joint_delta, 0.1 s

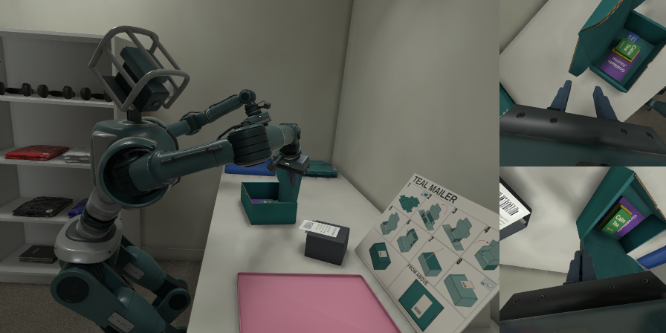R joints 115 32 -106 93 -74 57 17, 544 -53 174, 32 38 -87, -68 73 7, 2. L joints 97 58 -66 88 97 -90 -38, 541 298 250, 38 -32 -87, -89 -38 -26, 41. Torso joints 260. Base. Camera 128 -1064 502, 24 94 -25, 97 -23 7

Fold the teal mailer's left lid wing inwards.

R502502501502500498503498 L501483477411564487482500 T498 B500500500
